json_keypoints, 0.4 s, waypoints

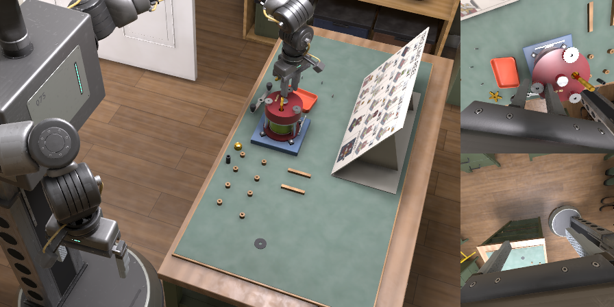R 440 -371 458, 0 0 -100, -99 -10 0, 110. L 551 505 160, 0 0 -100, -45 -89 0, 32. Base. Camera 868 -813 1418, -23 61 -76, 93 37 2
{"right": {"points": [440.4, -370.6, 578.2, 505.1, -364.2, 458.2, 375.8, -377.6, 458.2]}, "left": {"points": [550.6, 505.9, 280.2, 538.8, 482.3, 160.3, 562.4, 528.7, 160.1]}, "base": [0.0, 0.0, 0.000]}

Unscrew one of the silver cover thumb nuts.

{"right": {"points": [440.1, -370.6, 578.1, 504.8, -364.1, 458.1, 375.6, -377.6, 458.0]}, "left": {"points": [550.1, 505.2, 280.5, 524.3, 502.0, 160.5, 576.0, 508.4, 160.5]}, "base": [0.0, 0.0, 0.001]}
